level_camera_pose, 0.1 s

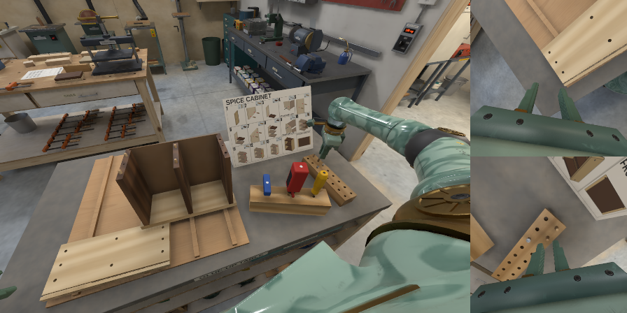R 368 529 543, 2 100 0, 23 0 97, 18. L -507 468 78, -20 92 34, 78 36 -52, 40. Base. Head -30 45. Camera 1479, 0 71 71, 100 0 0
R592632386502600500523500597018 L373617270480592534578536448040 B500500500 E500500

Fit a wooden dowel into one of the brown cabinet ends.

R592633386 E501500
